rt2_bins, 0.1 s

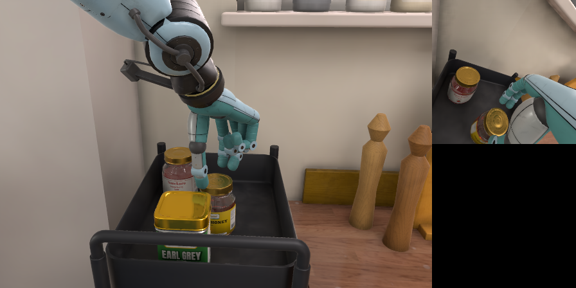R 362 -681 806, -1 0 -100, 44 -90 0, 65, tips 18 14 148, 28 97 149, 7 97 149, -12 48 78, -26 46 70. Camera -78 -390 1069, 77 -51 -38, -55 -83 0

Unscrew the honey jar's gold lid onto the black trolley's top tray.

0 127 128 125 128 128 128 113 128 128 128 128 128 128 128 127 128 128 128 128 128 128 128
